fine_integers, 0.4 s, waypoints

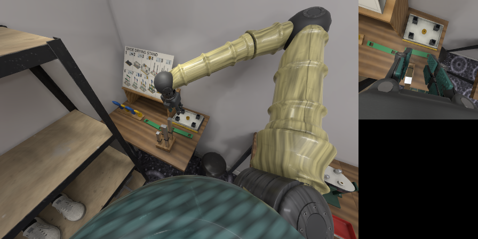R 588 -223 284, 25 -28 -93, -78 -62 -2, 40. Base. Head -25 48. Camera 122 -34 753, 61 -28 -74, -41 -91 0
58797,-22265,28411,26497,-12884,5362,4028,0,0,0,-4278,8395

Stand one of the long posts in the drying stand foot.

54825,-16117,30372,26521,-11348,6423,4028,2,0,-1,-4264,8390
